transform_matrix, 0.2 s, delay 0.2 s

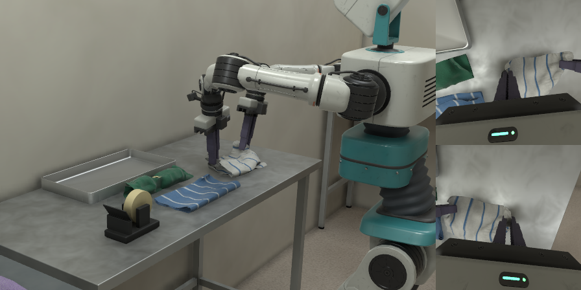R 557 -123 857, 7 20 -98, 0 -98 -20, 11. L 561 61 856, 6 -21 -98, -3 -98 21, 3. Base. Camera -444 1627 1446, 51 -81 -28, -84 -54 3
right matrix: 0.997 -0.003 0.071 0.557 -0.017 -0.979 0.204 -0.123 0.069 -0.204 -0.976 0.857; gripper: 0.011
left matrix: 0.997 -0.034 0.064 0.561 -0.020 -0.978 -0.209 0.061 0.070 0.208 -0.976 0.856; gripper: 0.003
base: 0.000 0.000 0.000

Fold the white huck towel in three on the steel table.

right matrix: 0.999 -0.007 0.047 0.559 -0.015 -0.986 0.163 -0.128 0.046 -0.164 -0.985 0.853; gripper: 0.030
left matrix: 0.999 -0.031 0.042 0.562 -0.024 -0.987 -0.161 0.068 0.046 0.160 -0.986 0.852; gripper: 0.031
